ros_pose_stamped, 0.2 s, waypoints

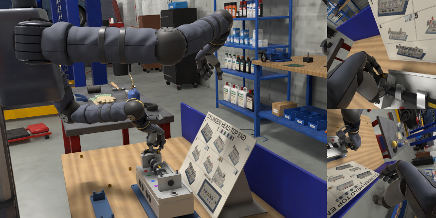R 640 -50 1235, 37 12 -92, -38 92 -4, 44, tips 15 17 124, 21 76 126, 4 76 125, -12 77 122, -27 78 110. L 472 118 926, 0 0 -100, -80 -60 0, 4, tips 17 -31 107, 18 -56 109, 6 -43 74, -10 -40 66, -22 -39 59. Base. Camera 53 -1274 1452, 30 92 -23, 95 -32 -5
right_pose: {position: {x: 0.6397, y: -0.0498, z: 1.2345}, orientation: {x: -0.195, y: 0.960, z: 0.020, w: 0.199}}
right_gripper: {position: 0.0443}
right_thumb: {thumb_x: 0.0147, thumb_y: 0.0168, thumb_z: 0.1240}
right_index: {index_x: 0.0211, index_y: 0.0764, index_z: 0.1257}
right_middle: {middle_x: 0.0036, middle_y: 0.0759, middle_z: 0.1249}
right_ring: {ring_x: -0.0122, ring_y: 0.0769, ring_z: 0.1219}
right_little: {little_x: -0.0271, little_y: 0.0785, little_z: 0.1096}
left_pose: {position: {x: 0.4724, y: 0.1177, z: 0.9260}, orientation: {x: -0.894, y: 0.448, z: -0.001, w: 0.000}}
left_gripper: {position: 0.0041}
left_thumb: {thumb_x: 0.0173, thumb_y: -0.0308, thumb_z: 0.1068}
left_index: {index_x: 0.0184, index_y: -0.0564, index_z: 0.1088}
left_middle: {middle_x: 0.0063, middle_y: -0.0434, middle_z: 0.0742}
left_ring: {ring_x: -0.0098, ring_y: -0.0399, ring_z: 0.0659}
left_little: {little_x: -0.0217, little_y: -0.0392, little_z: 0.0593}
base: {forward: 0.0000, left: 0.0000, turn_left: 0.000}

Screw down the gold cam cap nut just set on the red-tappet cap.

right_pose: {position: {x: 0.6399, y: -0.0504, z: 1.2343}, orientation: {x: -0.195, y: 0.960, z: 0.020, w: 0.199}}
right_gripper: {position: 0.0442}
right_thumb: {thumb_x: 0.0146, thumb_y: 0.0163, thumb_z: 0.1240}
right_index: {index_x: 0.0211, index_y: 0.0772, index_z: 0.1257}
right_middle: {middle_x: 0.0036, middle_y: 0.0766, middle_z: 0.1253}
right_ring: {ring_x: -0.0122, ring_y: 0.0762, ring_z: 0.1219}
right_little: {little_x: -0.0271, little_y: 0.0786, little_z: 0.1096}
left_pose: {position: {x: 0.4732, y: 0.1171, z: 0.9257}, orientation: {x: -0.779, y: 0.628, z: 0.000, w: -0.002}}
left_gripper: {position: 0.0000}
left_thumb: {thumb_x: 0.0183, thumb_y: -0.0368, thumb_z: 0.1038}
left_index: {index_x: 0.0199, index_y: -0.0520, index_z: 0.1052}
left_middle: {middle_x: 0.0063, middle_y: -0.0434, middle_z: 0.0722}
left_ring: {ring_x: -0.0098, ring_y: -0.0399, ring_z: 0.0639}
left_little: {little_x: -0.0211, little_y: -0.0392, little_z: 0.0578}
base: {forward: 0.0000, left: 0.0001, turn_left: 0.000}
